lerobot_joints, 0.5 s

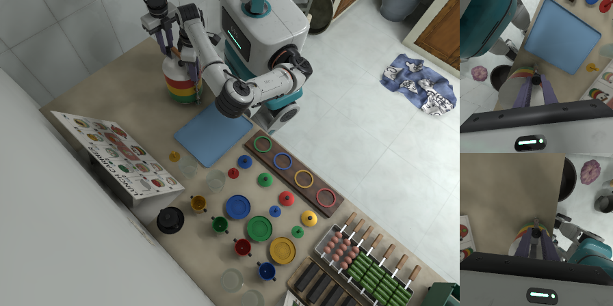R joints 114 45 -89 118 114 -98 -28, 357 -163 188, 0 0 -100, -97 -23 0, 25. L joints 113 16 -84 110 -65 94 -121, 318 9 194, 0 0 -100, 59 81 0, 24. Torso joints 279. Base. Camera 568 676 1045, -23 -34 -91, -88 48 4
{"right_j1.pos": 113.8, "right_j2.pos": 44.7, "right_j3.pos": -88.7, "right_j4.pos": 118.0, "right_j5.pos": 113.7, "right_j6.pos": -97.7, "right_j7.pos": -28.3, "right_grip.pos": 19, "left_j1.pos": 113.2, "left_j2.pos": 16.2, "left_j3.pos": -84.1, "left_j4.pos": 109.7, "left_j5.pos": -64.9, "left_j6.pos": 93.7, "left_j7.pos": -120.9, "left_grip.pos": 19, "t1.pos": 278.8, "forward.pos": 0.0, "left.pos": 0.0, "turn_left.pos": 0.0}

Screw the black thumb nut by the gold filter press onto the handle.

{"right_j1.pos": 114.5, "right_j2.pos": 44.7, "right_j3.pos": -89.6, "right_j4.pos": 118.1, "right_j5.pos": 113.9, "right_j6.pos": -97.1, "right_j7.pos": -25.5, "right_grip.pos": 0, "left_j1.pos": 112.5, "left_j2.pos": 16.3, "left_j3.pos": -84.5, "left_j4.pos": 110.2, "left_j5.pos": -65.6, "left_j6.pos": 93.3, "left_j7.pos": -121.4, "left_grip.pos": 0, "t1.pos": 279.0, "forward.pos": 0.0, "left.pos": 0.0, "turn_left.pos": 0.0}
